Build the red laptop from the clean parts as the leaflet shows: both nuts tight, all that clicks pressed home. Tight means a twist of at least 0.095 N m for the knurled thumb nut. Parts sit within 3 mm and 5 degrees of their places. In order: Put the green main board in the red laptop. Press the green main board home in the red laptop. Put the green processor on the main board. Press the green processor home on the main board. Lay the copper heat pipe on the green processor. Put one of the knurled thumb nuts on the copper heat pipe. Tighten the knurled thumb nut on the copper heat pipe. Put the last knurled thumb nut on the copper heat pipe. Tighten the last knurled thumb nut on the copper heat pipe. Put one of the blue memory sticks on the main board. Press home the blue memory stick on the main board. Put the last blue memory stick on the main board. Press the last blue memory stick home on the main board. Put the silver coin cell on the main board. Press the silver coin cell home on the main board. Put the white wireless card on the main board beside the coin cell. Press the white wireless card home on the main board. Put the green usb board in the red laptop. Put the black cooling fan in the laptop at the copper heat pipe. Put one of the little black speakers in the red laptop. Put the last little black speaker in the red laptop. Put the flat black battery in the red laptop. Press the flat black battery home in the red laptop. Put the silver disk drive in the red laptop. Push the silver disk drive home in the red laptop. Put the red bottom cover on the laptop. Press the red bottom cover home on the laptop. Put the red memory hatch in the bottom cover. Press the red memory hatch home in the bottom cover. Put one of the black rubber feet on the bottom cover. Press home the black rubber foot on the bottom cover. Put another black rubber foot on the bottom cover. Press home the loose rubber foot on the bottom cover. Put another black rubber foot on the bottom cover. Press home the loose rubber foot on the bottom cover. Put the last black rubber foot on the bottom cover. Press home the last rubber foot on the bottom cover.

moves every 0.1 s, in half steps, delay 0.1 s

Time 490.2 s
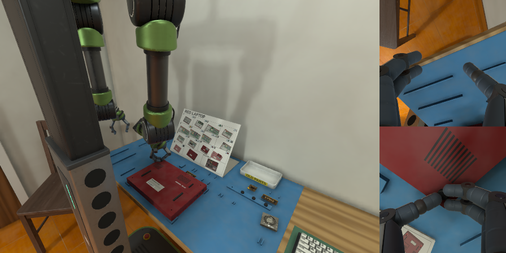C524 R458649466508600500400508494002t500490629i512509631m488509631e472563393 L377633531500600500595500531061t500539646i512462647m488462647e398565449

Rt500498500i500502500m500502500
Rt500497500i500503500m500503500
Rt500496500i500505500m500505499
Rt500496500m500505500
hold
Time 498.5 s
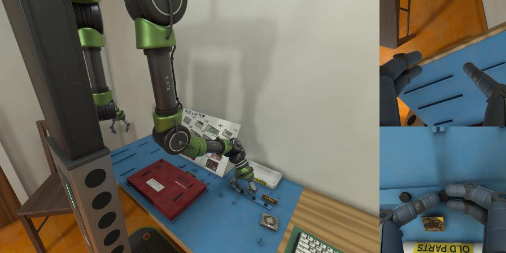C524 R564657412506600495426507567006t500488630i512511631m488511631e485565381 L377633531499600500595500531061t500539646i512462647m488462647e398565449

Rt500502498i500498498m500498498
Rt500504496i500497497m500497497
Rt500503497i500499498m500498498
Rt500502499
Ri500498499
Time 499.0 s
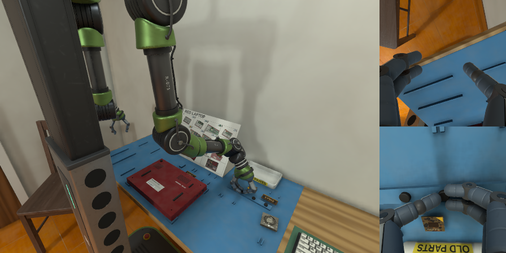C524 R564657412506600495426507567004t500490628i512511630m488510630e485565381 L377633531499600500595500531061t500539646i512462647m488462647e398565449

hold
hold
R500492500
R500484500
R500476500m500498499
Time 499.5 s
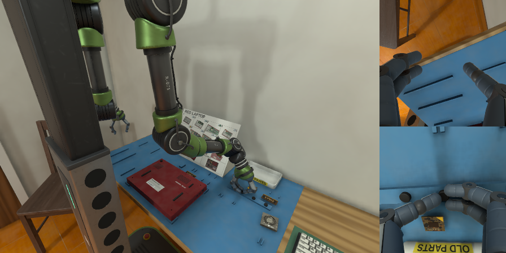C524 R564657412506600495426507566003t500490629i512510630m488510630e484565381 L377633531499600500595500531061t500539646i512462647m488462647e398565449

R496470498t500502500
R485456499t500502499
R468446502m500499500
R438450503
R412462506t500502499
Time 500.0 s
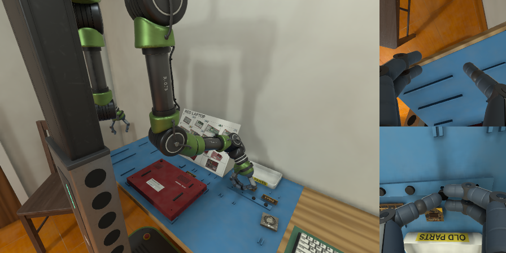C524 R560648412506600495426508567002t500490629i512510630m488509630e479565377 L377633531499600500595500531061t500539646i512462647m488462647e398565449

R392478507t500503498i500498499m500498499
R384488510500500500500
R379496510
R379498510
R380500508
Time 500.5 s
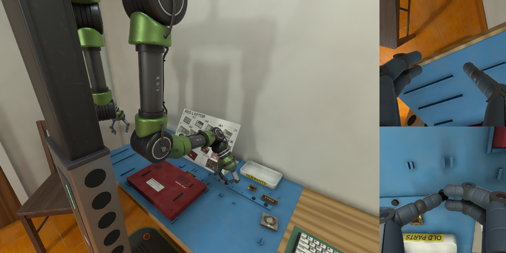C524 R536645415507600495426508566002t500490629i512510630m488509630e470563364 L377633531499600500595500531061t500539646i512462647m488462647e398565449

R385502508
R394502508
R410502507
R435504506
R459506502
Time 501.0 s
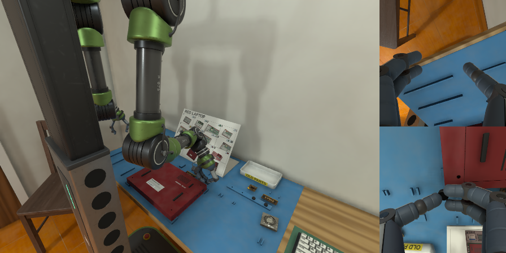C524 R516645416507600495426508566002t500490629i512510630m488509630e471562355 L377633531499600500595500531061t500539646i512462647m488462647e398565449

R479506501
Rt500502499i500499500
R496502498
hold
hold
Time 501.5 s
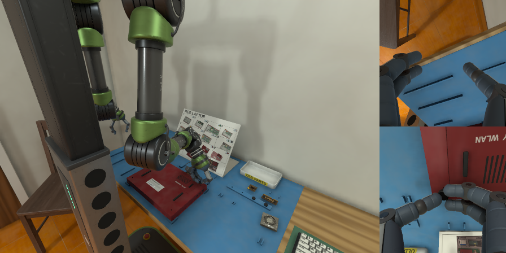C524 R513646416506600495426508567002t500490629i512510630m488509630e472562354 L377633531499600500595500531061t500539646i512462647m488462647e398565449

hold
R498502499i500498499
R498504499
R498508499
R500510500
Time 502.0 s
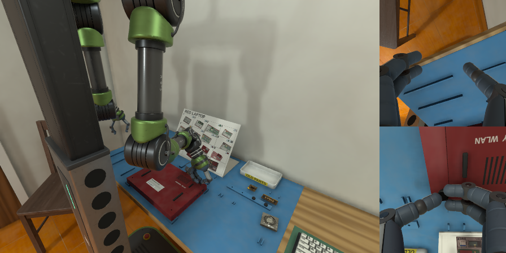C524 R513647416506600495426508566002t500490629i512510630m488509630e472562354 L377633531500600500595500531061t500539646i512462647m488462647e398565449

R500512500
R500510500
R498508499
R499506497
hold
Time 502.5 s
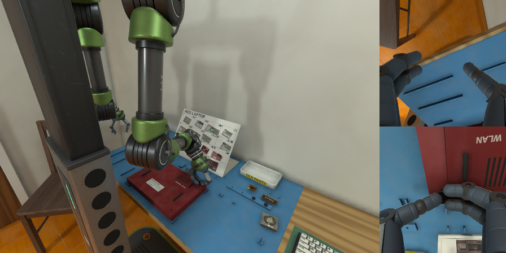C524 R513649417506600495426508566002t500490629i512510630m488509630e472562355 L377633531499600500595500531061t500539646i512462647m488462647e398565449

hold
hold
hold
Rt500501499i500499500m500499500
Rt500501500i500499500m500500501
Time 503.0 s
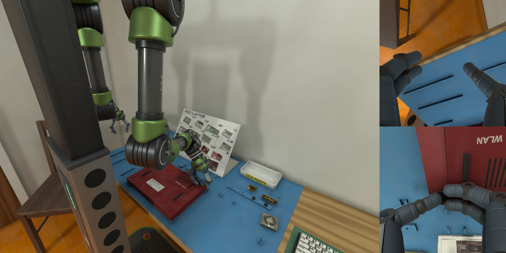C524 R513649416506600495426508566002t500490629i512510630m488509630e472562355 L377633531500600500595500531061t500539646i512462647m488462647e398565449

Rt500498500i500502500m500502500
Rt500497500i500503500m500503500
Rt500496500i500505500m500504500
R500500500t500496500m500504500
hold
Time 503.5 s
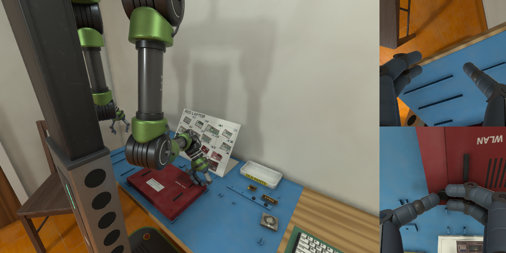C524 R513649416506600495426508566010t500486629i512513630m488513630e472562355 L377633531500600500595500531061t500539646i512462647m488462647e398565449

hold
R501496498
R499490497
R498486499504500504500
R496488503512500512500
R496490504517500520500
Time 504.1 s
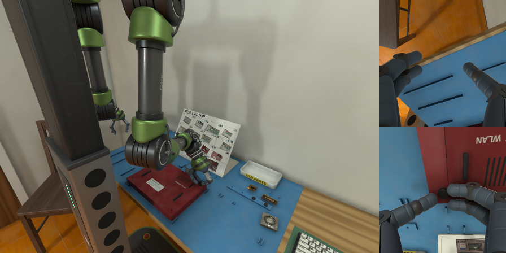C524 R513648417503600497426504567013t500485629i512514630m488514630e471562354 L377633531499600500595500531061t500539646i512462647m488462647e398565449

R495492506522500524500
R492494507523500525500
R490496506525500526500
R493498505521500521500
R496506503
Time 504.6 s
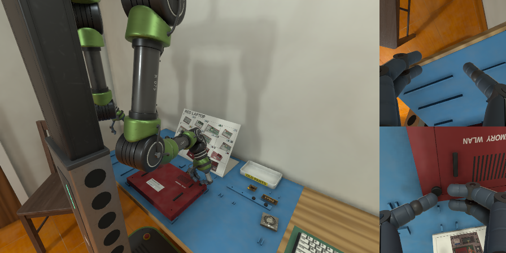C524 R511646419486598513427481566013t500485629i512514630m488514630e465560352 L377633531500600500595500531061t500539646i512462647m488462647e398565449

R497514501
R500522500
R500528500
R499530497t500499501
R498530499t500497503
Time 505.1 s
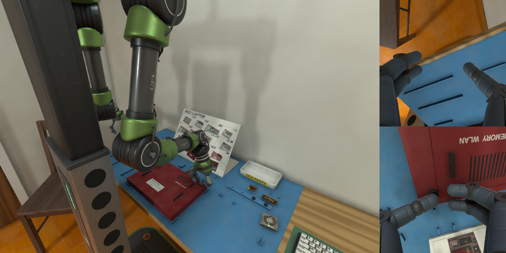C524 R511649419484598515427478565010t500488626i512514630m488514630e465561353 L377633531500600500595500531061t500539646i512462647m488462647e398565449

R496528500t500495506m500500501
R496524500t500492508
R497522501501500503500t500490510
Rt500488511
R494520504t500486513
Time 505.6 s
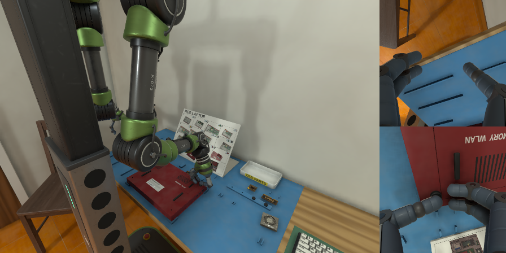C524 R511650418484598515427478565006t500491622i512514630m488515631e465561354 L377633531500600501595500531061t500539646i512462647m488462647e398565449

R492510503t500484514
R494494504t500483514
R495480502t500482513
R498468499t500483511
R499466497t500485508
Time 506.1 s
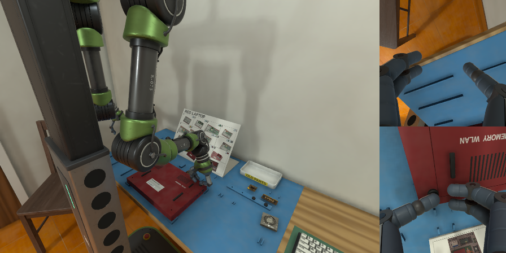C524 R511647419484598515427478565013t500484632i512514630m488515631e464560353 L377633531500600500595500531061t500539646i512462647m488462647e398565449

hold
Rt500503497
Rt500510493
Rt500511493
hold
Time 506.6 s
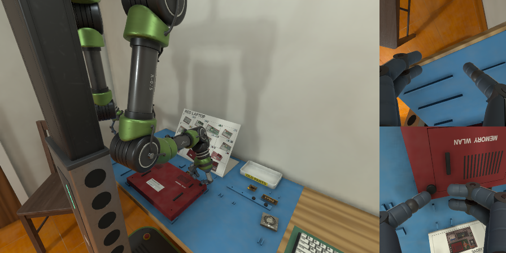C524 R511644419483597515427477565018t500479633i512514630m488515631e464560352 L377632531499600500595500531061t500539646i512462647m488462647e398565449

R503500499t500501498i500502500m500502500
R521500495
R542500487498500499500i500502500
R573500478496500496500
R596502472493500492500
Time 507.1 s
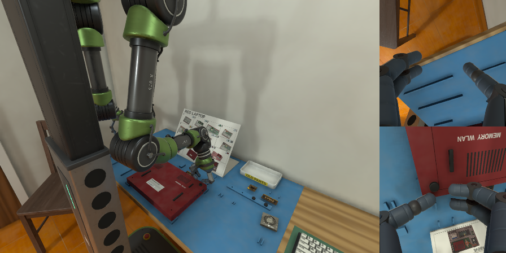C524 R515644418483598515427478565017t500482630i512516630m488516631e463561355 L377633531500600500595500531061t500539646i512462647m488462647e398565449

R614502467490500488500
R624502465487500485500
R629502465486500484500
R630502464486500484500
R630502464486500484500
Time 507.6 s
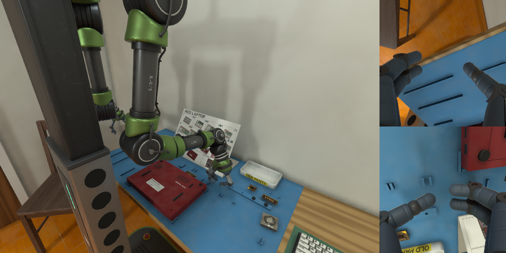C524 R538644412491599508426488566018t500482630i512517630m488516631e467564367 L377633531500600500595500531061t500539646i512462647m488462647e398565449

R630502464486500482500
R630504464486500482500
R625510464486500484500
R609524469487500487500
R588538476490500488500
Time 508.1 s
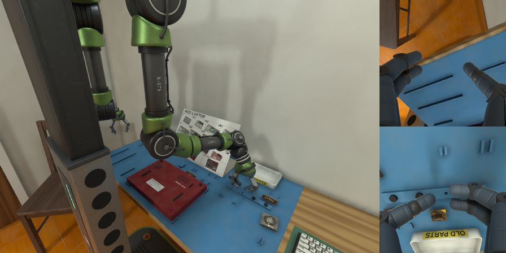C524 R565646404502600499426502567018t500482630i512517630m488516631e480565378 L377633531500600500595500531061t500539646i512462647m488462647e398565449

R554542485
R527538491
R509524495
hold
hold
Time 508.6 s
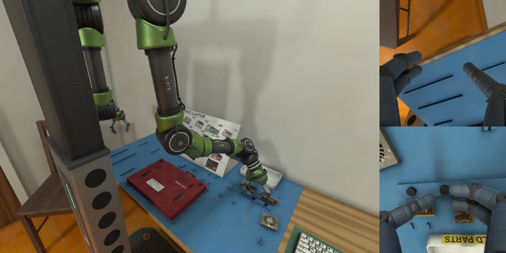C524 R574653402506600495426507567018t500482630i512517630m488516631e487565381 L377633531499600500595500531061t500539646i512462647m488462647e398565449

R498500499
hold
hold
R499504502
R500508504498498499500
R501514503
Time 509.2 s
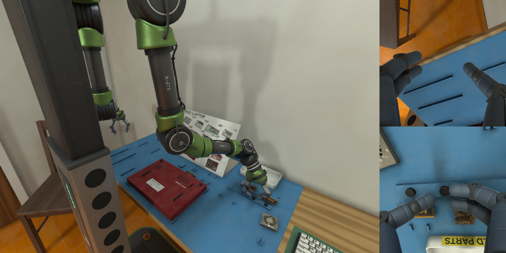C524 R574654402506600495426508566018t500482630i512517630m488516631e487564381 L377633531499600500595500531061t500539646i512462647m488462647e398565449

R499518502
R498518499
R498516499
hold
hold
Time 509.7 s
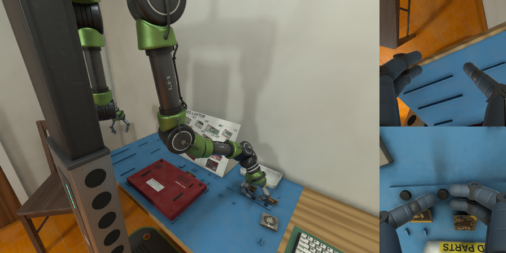C524 R574657403506600494425508566018t500482630i512517630m488516631e489564382 L377633531499600500595500531061t500539646i512462647m488462647e398565449

R499500497
Rt500504500i500496500m500495500
Rt500505500i500495500
Rt500505500i500495500m500495500
Rt500505500i500495500m500494500
Rt500505500i500495500m500495500
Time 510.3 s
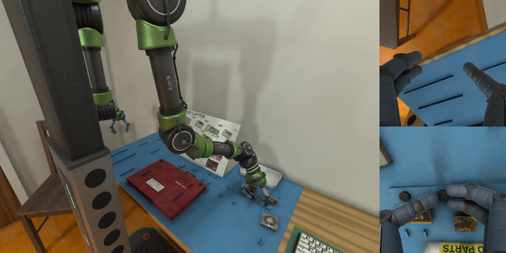C524 R574657403506600494425508566008t500487630i512512630m488511631e489564382 L377633531499600500595500531061t500539646i512462647m488462647e398565449

Rt500501500i500498500m500494500
Rt500501499i500499499m500499499
Rt500503497i500497498m500498497
Ri500498499m500499498
Rm500498499
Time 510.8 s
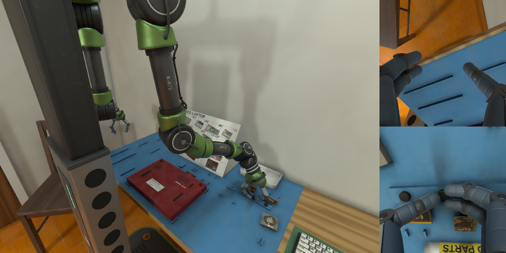C524 R574657403506600494425508566004t500488629i512511631m488509631e489564382 L377633531499600500595500531061t500539646i512462647m488462647e398565449

Rt500503499i500497499
hold
hold
Rm500498499
Rt500503499m500497498
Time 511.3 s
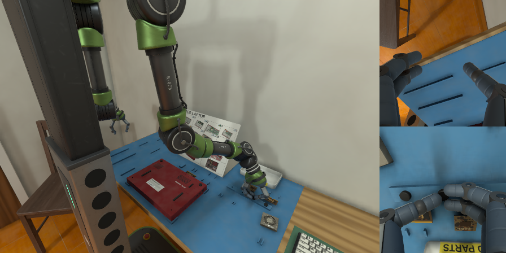C524 R574657403506600494425509566002t500490628i512510631m488508631e489564382 L377633531499600500595500531061t500539646i512462647m488462647e398565449

R499498497
R499490497i500497498
R499480497
R498472499t500502499i500498499m500498499
R493460492503508499500
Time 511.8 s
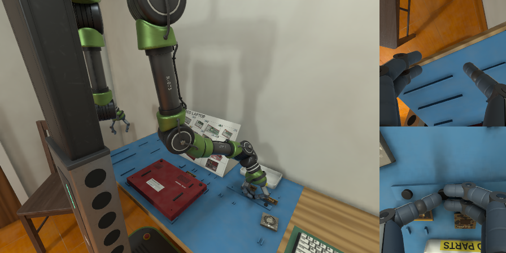C524 R574654403506600494425508566002t500490629i512510631m488508630e488564381 L377633531499600500595500531061t500539646i512462647m488462647e398565449

R483444480503518499500
R464444464503530499500
R439458448503538499500
R415478447503544499500t500503498
R397492460505546498500
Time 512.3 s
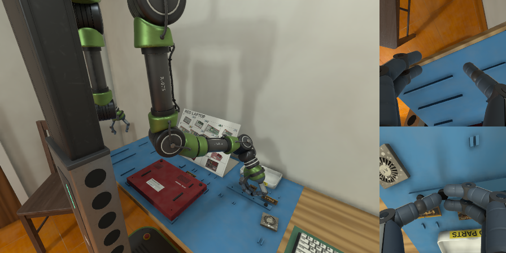C524 R564646395506600495443507582002t500490629i512510631m488508630e478565376 L377633531499600500595500531061t500539646i512462647m488462647e398565449

R389498485505548498500t500504498m500497499
R388500505507548499500
R391500518507548499500
R393502523509548500500
R396502525509548500500
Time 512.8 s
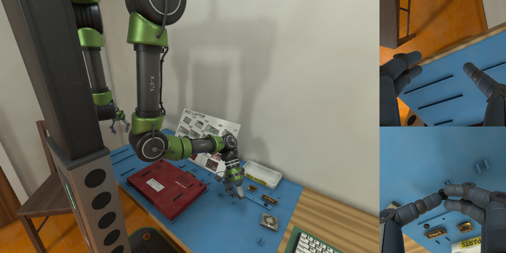C524 R544646396507600498470504595002t500490629i512510631m488508631e466564368 L377633531499600500595500531061t500539646i512462647m488462647e398565449

R396502525511548501500
R398502526510548503500
R400502526512548504500
R400502526512548504500
R401502525511548505500
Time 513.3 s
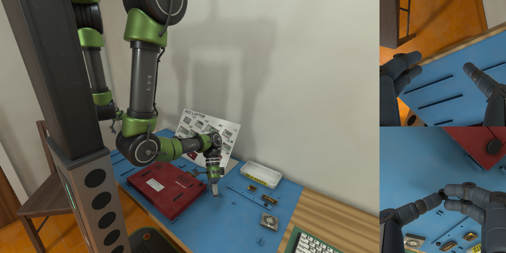C524 R523646402507600503504497600002t500490629i512510631m488508631e462562360 L377633531499600500595500531061t500539646i512462647m488462647e398565449

R403502526511548505500
R401502525510550507500
R402502527510550507500
R400502526509548509500
R401500529506548510500
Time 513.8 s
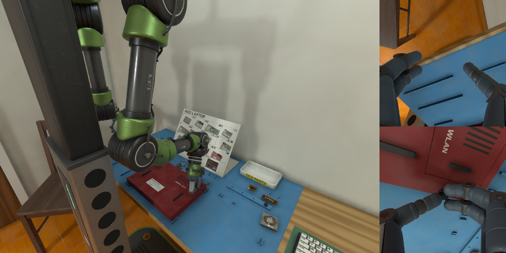C524 R503646407506600507538491592002t500490629i512510631m488508631e463560351 L377633531499600500595500531061t500539646i512462647m488462647e398565449

R401500529505548512500
R401500529503548513500
R401500529501548512500
R400498531498550513500
R397498532498550513500
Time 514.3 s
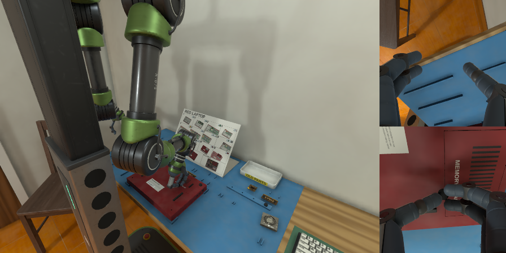C524 R483646413502600507566494574002t500490629i512510631m488508631e470559345 L377633531500600500595500531061t500539646i512462647m488462647e398565449

R396498534496550513500
R395498533496548513500
R392498534494548513500
R389496535495548511500
R386496537493550510500
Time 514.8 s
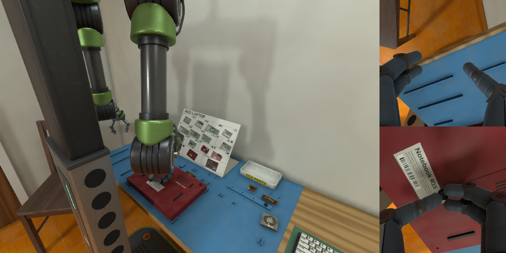C524 R459646420497600503589502545002t500490629i512510631m488508631e480559345 L377633531499600500595500531061t500539646i512462647m488462647e398565449

R384496536493550510500
R381498537494550508500
R379498538496548507500
R382498535496542507500
R393498532497534505500
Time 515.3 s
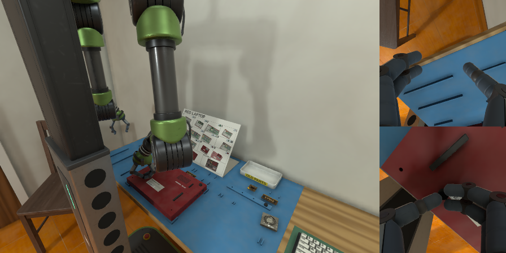C524 R438645426494600500598506517002t500490629i512510631m488508631e489561354 L377633531499600500595500531061t500539646i512462647m488462647e398565449

R413500526498524504500
R439504519
R465504512501506503500
R485504504t500503498i500499499m500498499
hold
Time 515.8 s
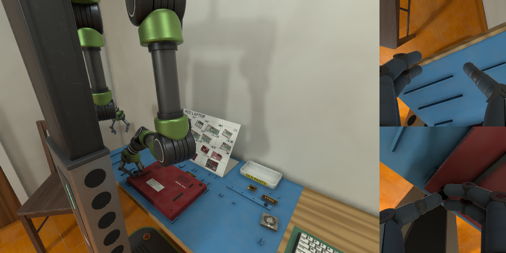C524 R426646430492600499600508506002t500490629i512510631m488508631e489563361 L377633531500600500595500531061t500539646i512462647m488462647e398565449

R498500499
hold
hold
R500502500
R500504500
R500508500
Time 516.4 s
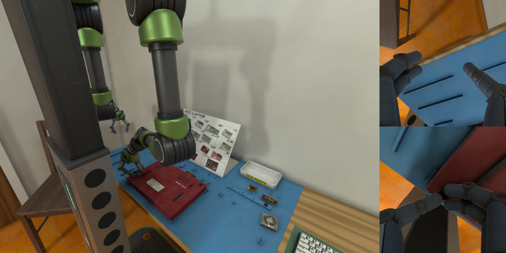C524 R425646430492600499599508506002t500490629i512511631m488508631e489563361 L377633531500600500595500531061t500539646i512462647m488462647e398565449

R501510498
R501512498
R501512498
hold
R501506498
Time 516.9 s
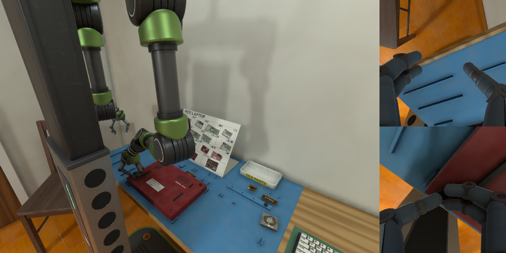C524 R425649430492600500599508506002t500490629i512511631m488508631e488563362 L377633531500600500595500531061t500539646i512462647m488462647e398565449

hold
hold
Ri500498500
hold
Rt500504498m500497499
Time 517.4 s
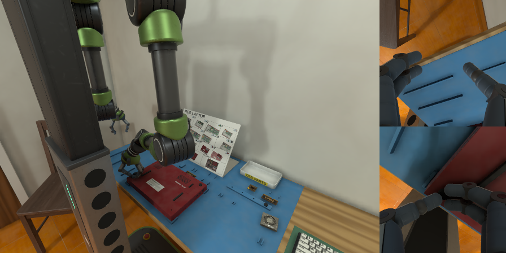C524 R426649430492600500599508506002t500490629i512511631m488508631e488563362 L377633531500600500595500531061t500539646i512462647m488462647e398565449

Rt500503498m500498499
Rt500501499i500499499m500499499
Rt500499500i500500499m500500499
Rt500498500i500502500m500502500
Rt500497500i500503500m500503500
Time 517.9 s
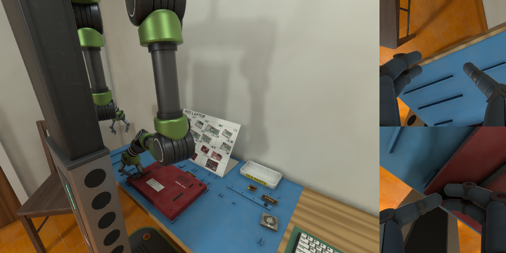C524 R426649430492600500599508506003t500490628i512511631m488509631e488563362 L377633531500600500595500531061t500539646i512462647m488462647e398565449

Rt500496500i500505500m500505500
Rm500505500
Rt500497501i500502500
hold
R499496497i500499500
